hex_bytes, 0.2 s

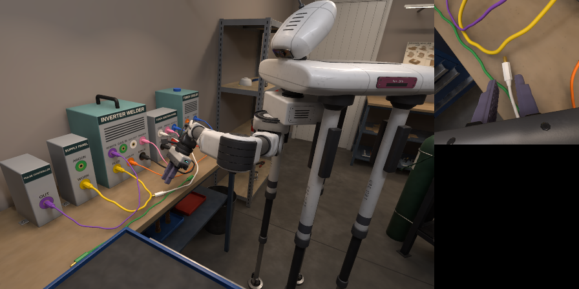R -183 488 789, -48 82 -30, -53 0 85, 24. Base. Camera 558, 1 39 92, 100 -3 0

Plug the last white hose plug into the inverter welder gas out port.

8367F59307D580183EC72800800800
